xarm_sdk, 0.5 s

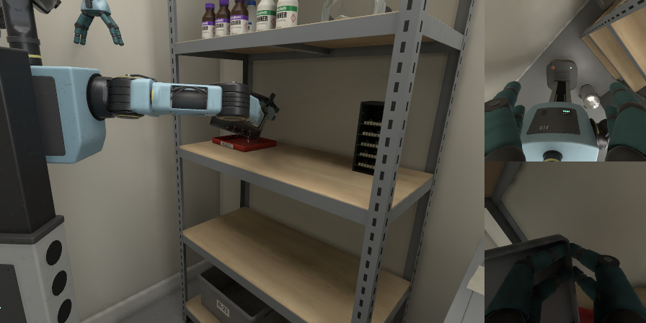R 590 -649 1121, 95 -30 11, -21 -85 -48, 0, tips 18 -4 129, 19 8 131, -19 12 132, -19 1 127. L 347 -44 1354, 0 0 -100, 0 -100 0, 112, tips 19 66 131, 19 -66 131, -19 -66 131, -19 66 131. Camera -685 -553 1235, 96 1 -27, 2 -100 2
right.set_servo_cartesian([589.8, -649.3, 1121.1, -77.5, -60.4, -118.5])
right.set_gripper_position(0)
right.move_thumb(18.2, -4.0, 128.9)
right.move_index(18.6, 7.8, 131.4)
right.move_middle(-18.6, 11.9, 131.9)
right.move_ring(-18.6, 0.9, 126.7)
left.set_servo_cartesian([346.6, -44.3, 1354.4, -180.0, 0.1, 0.1])
left.set_gripper_position(850)
left.move_thumb(18.6, 66.1, 131.0)
left.move_index(18.6, -66.2, 131.0)
left.move_middle(-18.6, -66.2, 131.0)
left.move_ring(-18.6, 66.2, 131.0)

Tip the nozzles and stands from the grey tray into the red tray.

right.set_servo_cartesian([573.6, -617.1, 1137.8, -53.9, -64.8, -143.9])
right.move_thumb(19.2, 22.9, 111.0)
right.move_index(18.6, -33.2, 96.5)
right.move_middle(-18.6, -34.1, 92.9)
right.move_ring(-18.6, 30.9, 99.7)
left.set_servo_cartesian([346.2, -43.8, 1354.5, -180.1, 0.0, 0.1])
